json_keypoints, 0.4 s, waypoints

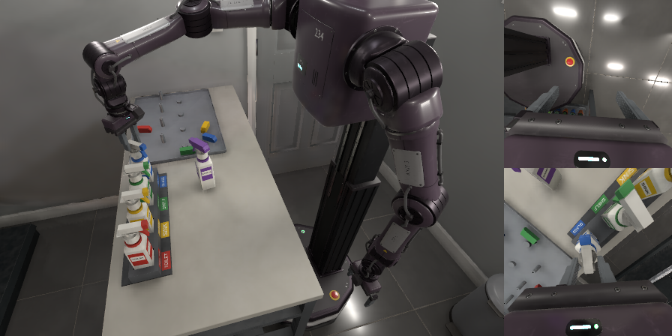R 635 -208 1052, 1 0 -100, 66 75 0, 35. L -59 280 568, -1 0 -100, 0 100 0, 110. Base. Camera 453 595 1625, -20 -70 -69, -96 28 0
{"right": {"points": [634.3, -207.4, 1172.5, 616.7, -228.5, 1052.5, 653.3, -187.1, 1052.5]}, "left": {"points": [-57.2, 280.8, 688.2, -58.7, 345.4, 568.0, -58.8, 215.4, 568.4]}, "base": [0.0, 0.0, 0.000]}

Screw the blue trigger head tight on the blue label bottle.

{"right": {"points": [634.0, -206.6, 1176.3, 612.6, -235.2, 1056.2, 657.0, -178.9, 1056.4]}, "left": {"points": [-57.2, 280.9, 688.3, -58.7, 345.5, 568.0, -58.8, 215.5, 568.5]}, "base": [0.0, 0.1, 0.000]}
